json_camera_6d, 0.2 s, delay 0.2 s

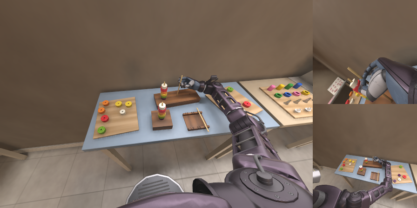R 123 -111 568, -90 27 -34, -43 -66 61, 0, tips 16 31 90, 17 44 92, 5 38 53, -9 36 47, -19 36 43. Base. Camera 1352, 0 -65 -76
{"arm": {"position": [0.123, -0.111, 0.568], "rotation": [0.060, -0.698, -0.713, -0.428, -0.663, 0.613], "gripper": 0.000, "thumb": [0.016, 0.031, 0.090], "index": [0.017, 0.044, 0.092], "middle": [0.005, 0.038, 0.053], "ring": [-0.009, 0.036, 0.047], "little": [-0.019, 0.036, 0.043]}, "base": [0.000, 0.000, 0.000]}

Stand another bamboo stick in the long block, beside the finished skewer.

{"arm": {"position": [0.120, -0.099, 0.581], "rotation": [0.026, -0.694, -0.719, -0.427, -0.658, 0.620], "gripper": 0.000, "thumb": [0.017, 0.036, 0.088], "index": [0.017, 0.038, 0.088], "middle": [0.005, 0.038, 0.052], "ring": [-0.009, 0.035, 0.047], "little": [-0.018, 0.036, 0.043]}, "base": [0.000, 0.000, 0.000]}
